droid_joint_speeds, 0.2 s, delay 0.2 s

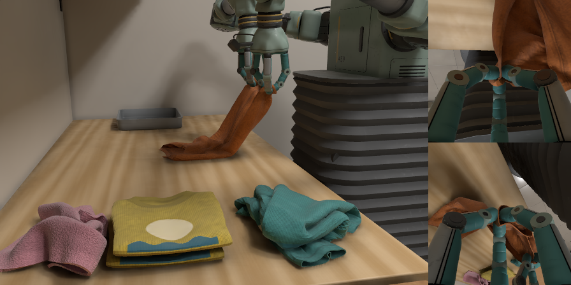R joints 98 36 -81 130 141 -107 10, 339 -100 178, -7 12 -99, -50 86 14, 3, tips 0 -10 144, 8 4 143, -8 4 143. L joints 106 26 -91 126 -100 94 15, 340 44 178, -7 -12 -99, 57 -82 6, 2, tips 0 10 144, 7 -4 143, -7 -4 143. Torso joints 266. Base. Camera 659 992 289, -18 -95 -24, -98 19 0

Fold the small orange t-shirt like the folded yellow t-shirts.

[-0.06, -0.03, 0.09, -0.22, 0.08, -0.17, -0.04, 0.89, 0.000, 0.000, 0.000, 0.000, 0.000, 0.000, 0.000, 0.000, 0.000, 0.05, -0.04, -0.06, -0.26, 0.08, 0.09, -0.27, 0.88, 0.000, 0.000, 0.000, 0.000, 0.000, 0.000, 0.000, 0.000, 0.000, -0.017, 0.000, 0.000, 0.00]
